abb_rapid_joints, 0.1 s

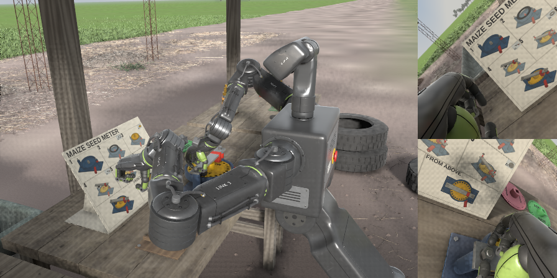R joints 117 27 -125 128 60 -78 125, 429 -115 99, 5 -1 -100, 95 -32 5, 13, tips 17 27 106, 18 67 107, 7 43 74, -10 41 66, -22 40 59. L joints 92 74 -81 135 53 -71 61, 453 251 202, 26 1 -96, -96 9 -26, 15, tips 17 -26 106, 17 -69 108, 6 -43 74, -10 -40 66, -22 -39 60. Torso joints 378. Base. Camera -180 1049 714, 40 -85 -35, -91 -42 -2
T_ROB_R: MoveAbsJ [117.1,26.7,-124.5,128.1,59.8,-78.1,125.4], vmax, fine, tool0;
T_ROB_R: g_MoveTo 13.3;
T_ROB_R: Set_thumb [16.9,26.7,106.2];
T_ROB_R: Set_index [17.8,66.9,107.3];
T_ROB_R: Set_middle [6.6,43.3,73.8];
T_ROB_R: Set_ring [-9.9,40.7,65.6];
T_ROB_R: Set_little [-21.8,39.7,59.2];
T_ROB_L: MoveAbsJ [91.9,73.7,-80.6,135.1,52.7,-70.9,60.8], vmax, fine, tool0;
T_ROB_L: g_MoveTo 15.3;
T_ROB_L: Set_thumb [17.5,-25.8,106.4];
T_ROB_L: Set_index [17.1,-68.7,108.1];
T_ROB_L: Set_middle [6.3,-43.4,74.2];
T_ROB_L: Set_ring [-10.0,-40.0,66.1];
T_ROB_L: Set_little [-21.6,-38.6,59.8];
Set_torso [378.0];
Set_base [0.0,0.0,0.0];

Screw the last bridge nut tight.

T_ROB_R: MoveAbsJ [118.0,38.7,-127.5,131.5,48.2,-59.6,99.2], vmax, fine, tool0;
T_ROB_R: g_MoveTo 13.5;
T_ROB_R: Set_thumb [17.0,26.6,106.2];
T_ROB_R: Set_index [17.1,67.6,107.6];
T_ROB_R: Set_middle [6.6,43.3,74.0];
T_ROB_R: Set_ring [-9.9,39.9,65.8];
T_ROB_R: Set_little [-20.8,38.6,60.0];
T_ROB_L: MoveAbsJ [91.9,73.7,-80.6,135.0,52.8,-70.9,60.7], vmax, fine, tool0;
T_ROB_L: Set_thumb [17.4,-25.7,106.4];
T_ROB_L: Set_index [17.1,-68.7,108.0];
T_ROB_L: Set_middle [6.3,-43.1,74.0];
T_ROB_L: Set_ring [-10.1,-40.7,65.1];
T_ROB_L: Set_little [-21.2,-39.0,59.4];
Set_base [-0.1,0.0,0.0];
